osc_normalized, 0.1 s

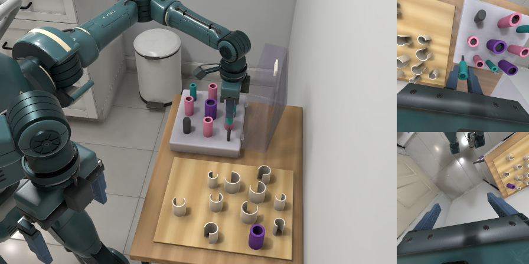R 404 -103 442, 0 0 -100, 0 100 0, 110. L 352 502 160, 0 0 -100, -38 92 0, 20. Base. Camera 765 -342 1040, -36 59 -72, 86 52 0

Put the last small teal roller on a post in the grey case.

[0.000, 0.000, 0.000, 0.000, 0.000, 0.000, -1.00, 0.000, 0.001, -0.045, 0.000, 0.000, 0.000, 0.82, 0.000, 0.000, 0.000]
